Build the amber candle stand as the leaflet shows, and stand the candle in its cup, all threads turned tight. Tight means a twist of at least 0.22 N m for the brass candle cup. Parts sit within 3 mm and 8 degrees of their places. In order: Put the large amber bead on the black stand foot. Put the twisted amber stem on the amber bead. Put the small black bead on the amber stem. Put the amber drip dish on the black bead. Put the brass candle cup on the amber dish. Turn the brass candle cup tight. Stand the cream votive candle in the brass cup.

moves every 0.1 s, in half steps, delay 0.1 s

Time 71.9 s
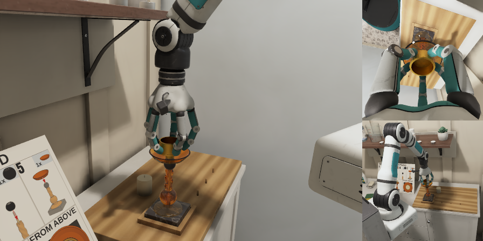C518 R496570418500600500463500593048t500468647i530490646m518526647r481527647l469489647e559436382

R506498501500608500500
R506498501500608500500
R506498499500608500500
R504498499500606500500
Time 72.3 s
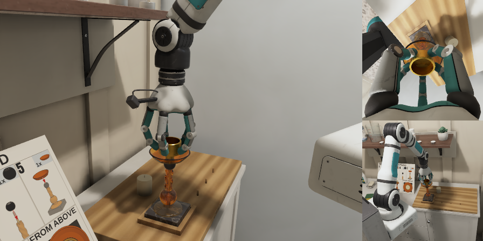C518 R496570418500600500540500592048t500468647i530490646m518526647r481527647l469489647e559436382

R504498499500606500500
R504498499500608500500
R504498499500608500500t500507498i492503497m493493497r505491497l509503497
R504498499500606500500t500502499i498501499m498498499r502497499l503501499
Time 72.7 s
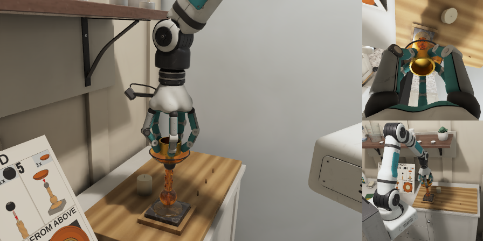C518 R496570419500600500593500536048t500468647i530490646m518526647r481527647l469489647e559436382

R504498499500600500500t500499500i501500500m500501500r500501500l499500500
R504500499500564500500
Rm500501500r499501500
Rt500499500i501500500m500501500l499500500
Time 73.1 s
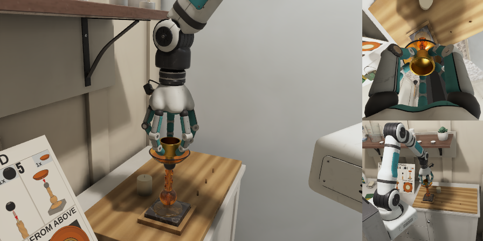C518 R496570418500600500596500471051t500466647i531490647m519527647r480528647l467489647e559436382

Rt500497500i503499500m502503500r497502500l497499500
Rt500494500i506498500m503504500r497503500l495498500
Rt500496499i504499500m503503499
Rt500499499r500501499l499500499
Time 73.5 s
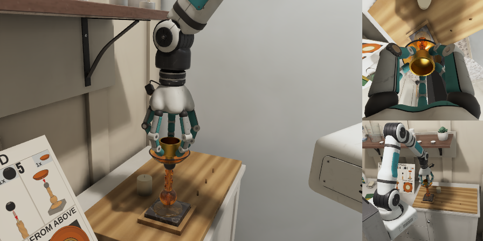C518 R496571418500600500595500470057t500463647i534489647m521529647r478530647l464488647e559436382

R502496499500470500500l501501500
R502496499500426500500l501501500
R502498500500400500500
R502498500500394500500
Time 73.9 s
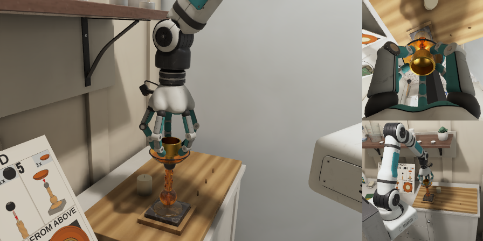C518 R496570418500600500600500495060t500462647i536488647m523531646r478530646l463488647e559436382

R502498500500392500500
R504498499500392502500
R504498499500394502500
R504498501500394500500
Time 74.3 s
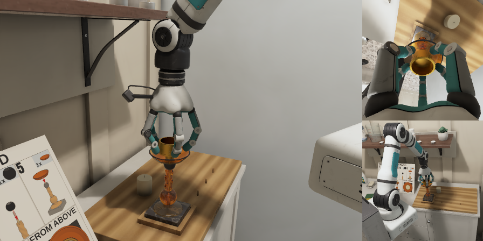C518 R496570418500600500567500574060t500462647i536488647m523531646r478531646l464488647e559436382

R502498500500394500500
R502498500500394500500
R502498499500394500500
R502498499500392500500
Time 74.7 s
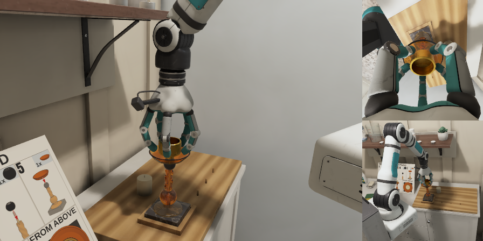C518 R496570418500600500494500600060t500462647i536488647m523531646r478531646l464488647e559436382

R502498499500392500500
R504498501500394500500
R504498501500394500500
R504498501500394500500
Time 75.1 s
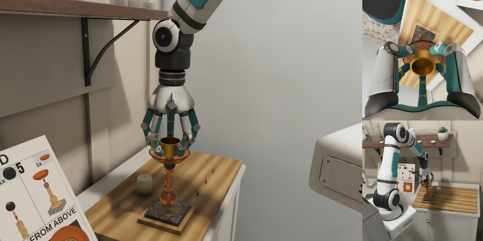C518 R496570418500600500425500566060t500462647i536488647m523531646r478531646l464488647e559436382

R502498499500394500500
R502498499500394500500
R502498499500392500500
R502498500500392500500
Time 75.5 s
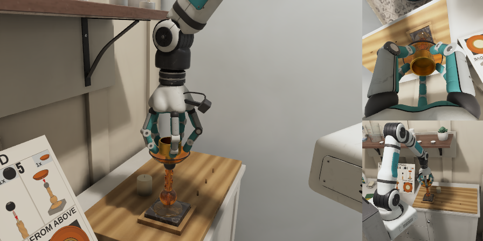C518 R496570418500600500400500503060t500462647i536488647m523531646r478531646l464488647e559436382

R502498500500394500500
R504498499500394500500
R504498499500394500500
R502498499500394500500
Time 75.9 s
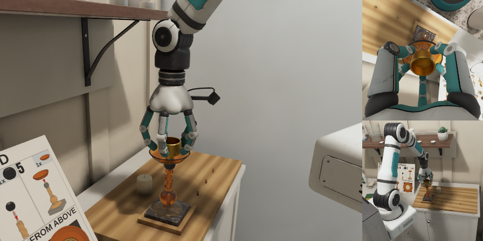C518 R496570418500600500428500430060t500462647i536488647m523531646r478531646l464488647e559436382

R502498500500392502500
R504498501500392502500
R504498501500394500500
R502498499500394500500t500503500i497501500m498498500r501498500l503501500
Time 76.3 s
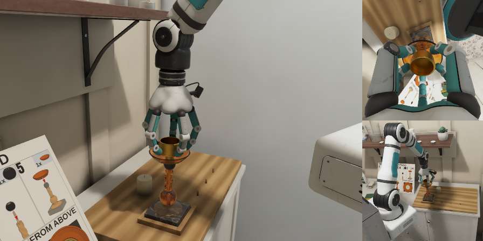C518 R496570418500600500500500400060t500462647i536488647m523531646r478531646l464488647e559436382

R502498499500394500500t500505500i495502500m497497500r502497500l505502500
R504498499500410500500m497497500
R504498499500450502500t500505500i495502500m498496500r502497500l505502500
R502498499500484502500t500501500i495501500m498496500r502497501l501500500
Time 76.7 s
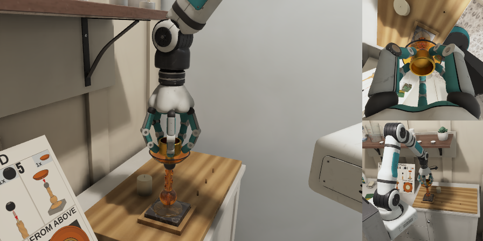C518 R496570418501600500571499429053t500466647i532490647m520528646r480528646l467490647e559436382

Rt500499500i499500500
Rt500503499i496501498m498498499r502498499l505502498
R502498500500518500500t500508498i492503497m496495498r504495497l510504497
R502498500500558500500t500511496i487504494m493491495r507491495l514505494
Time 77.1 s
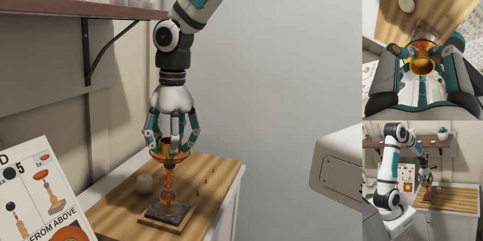C518 R496570418500600500572500430050t500466647i531490647m519526647r481527647l468490647e559436382

R504498501500592500500i487504495m493490495r506490495
R504498499500604500500l513503495
R504496499500606500500
R504496499500608500500
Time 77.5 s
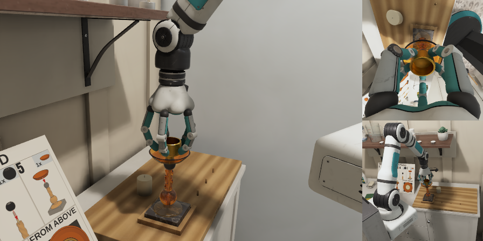C518 R496571418500600500524500403049t500468646i530490646m519526646r481527646l469491646e559436382

R504498501500608500500
R504498501500606500500
R502496500500606500500
R502498499500608500500
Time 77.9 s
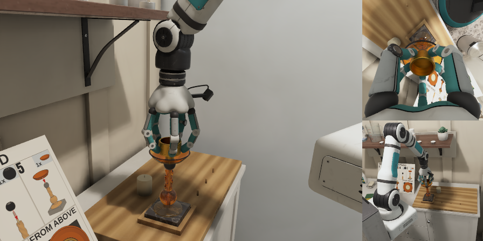C518 R496571418500600500447500415049t500468646i530491646m519526646r481527646l469490646e559436382

R504498501500608500500
R504496501500606500500
R504498501500606500500
R502498499500608500500
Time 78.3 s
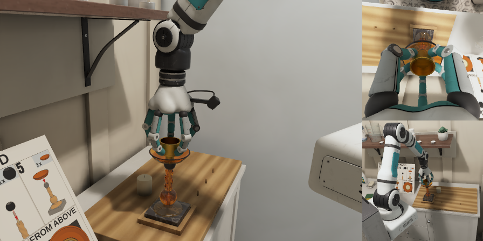C518 R496571418500600500401500488049t500468646i531491646m519526646r481527646l469491646e559436382

R504498499500608500500
R504498501500606500500
R504498501500606500500
R504498501500608500500
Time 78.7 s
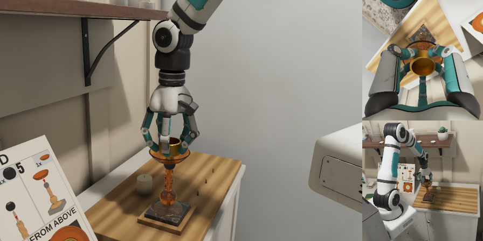C518 R496571418500600500422500562049t500468646i531490646m519526646r481527646l469491646e559436382

R504498501500608500500t500508497i488505495m492491495l513502495
R504498501500608500500
R504498499500606500500
R504498499500606500500
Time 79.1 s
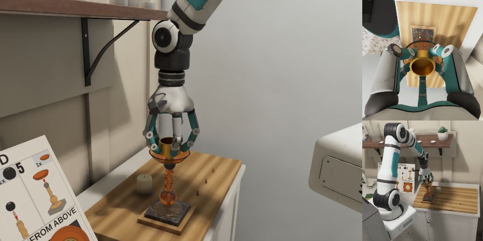C518 R496571418500600500480500598049t500468646i531491646m519526646r481526646l469490646e559436382

R504498499500608500500
R504498499500608500500
R504498499502606500500
R504498499502606500500
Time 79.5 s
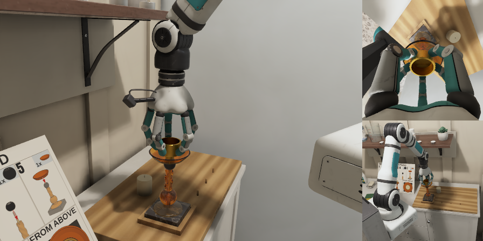C518 R496571418500600499556500583049t500468646i531491646m519526646r481526646l469490646e559436382

R504498499500608500500
R504498499500608500500t500506498i491503497m494493497r505493497l509502497
R504498499500608500500t500502499i497501499m498498499r502498499l503501499
R504498499500602500500t500499500i501500500m500501500r500501500l499500500
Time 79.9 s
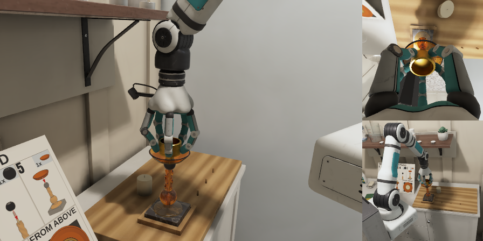C518 R496571418500600500598500518049t500468646i531491646m519526646r481526646l469490646e559436382

R504498499500566500500m500501500
R504498501500526500500i501500500m500501500r499501500
Rt500499500m501501500l499500500
Rt500497500i503500500m502502500r498502500l498499500
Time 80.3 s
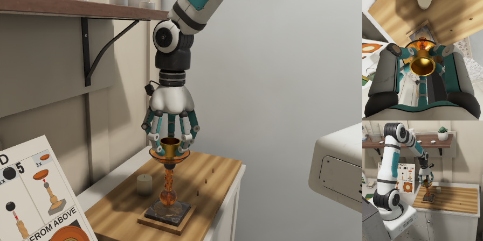C518 R496571418500600500595500469052t500466647i533490647m519528646r480528646l467490647e559436382

R502498499r498502500l497498500
Rr499501500
R502498499500494500500i502499500
R502498500500460500500t500499500m501501500r499501500l499500500
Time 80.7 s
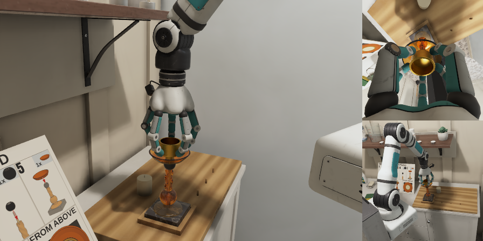C518 R496571418500600500595500469057t500463647i535490647m521530646r478529646l465488647e559436382

R502498500500418500500
R502498500500396500500i500499500
R504498499500392502500
R504498499500392502500
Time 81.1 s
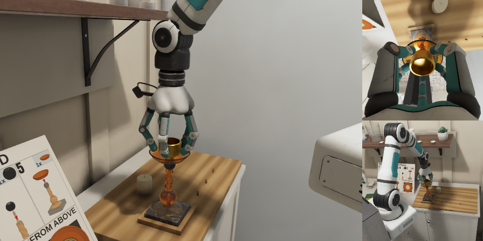C518 R496571418501600500598499519059t500462647i536489647m522530646r478530646l464488647e559436382

R504498501500392500500
R502498500500392500500
R502498499500392500500
R502498499500392500500
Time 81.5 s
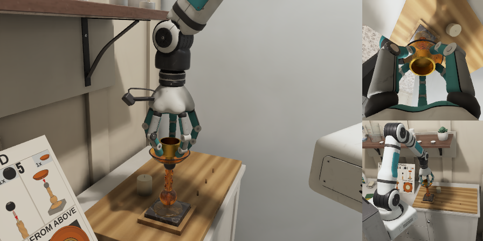C518 R496571418500600500555500584060t500462647i536488647m522530646r478530646l464488647e559436382

R502498499500392500500
R502498500500392502500
R504498501500392502500
R504496501500392500500
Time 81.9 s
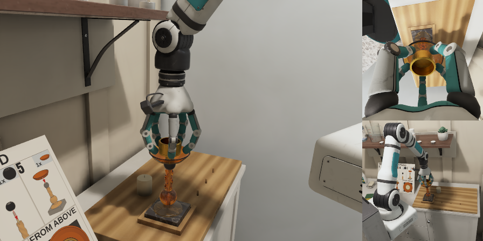C518 R496571418500600500478500598060t500462647i536488647m522530646r478530646l464488647e559436382

R502498499500392500500
R502498499500392500500
R504498499500392500500
R504498501500392500500
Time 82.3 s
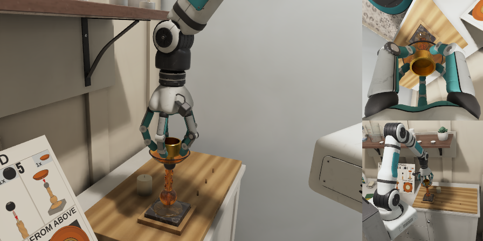C518 R496571418500600500410500543060t500462647i536488647m522530646r478530646l464488647e559436382

R502498500500392500500
R502498500500392500500
R502498499500392500500t500502500i498501500l502501500
R502498499500392500500t500505500i495502500m498497501r502497501l505502500
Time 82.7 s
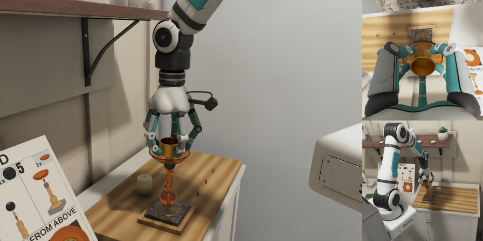C518 R496571418500600500403500474060t500462647i536488647m522530646r478530646l464488647e559436382

R502498499500396500500t500505500i495502500l505502500
R504498501500432502500t500505500i495502500m497496500r503496500l505502500
R504498501500474502500t500505500i494502500m496495500r504495500l503501500
Rt500500499i499500500m498498500r501499500l501500500
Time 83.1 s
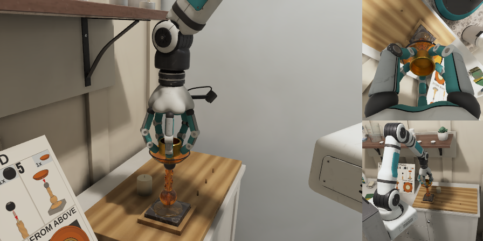C518 R496571418500600499442500419052t500467647i532490647m520528647r479528647l468489647e559436382

R502498499502500500500t500503499i494501498m497495498r504495498l506502498
Rt500507497i490502495m494491495r507491495l511504495
R502498499500500500500t500510496i487504494m492489494r509489494l514505494
hold
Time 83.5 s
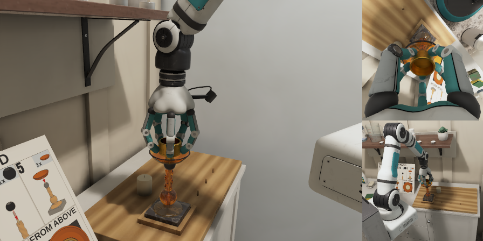C518 R496571418500600500443500418050t500468647i530490647m519526647r480527647l469489647e559436382

R504496501500504500500
R504496501500540500500
R502496499500582500500
R502496499500604500500
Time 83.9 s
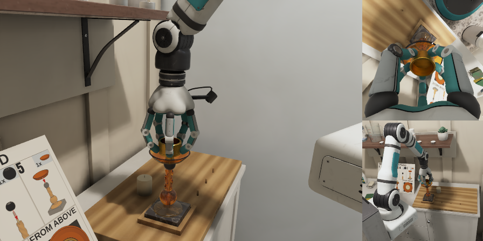C518 R496571418500600500428500431049t500469646i530490647m520526646r481527647l469490647e559436382

R502496499500608500500
R502496500500608500500
R502496500500608500500
R504496501500608500500
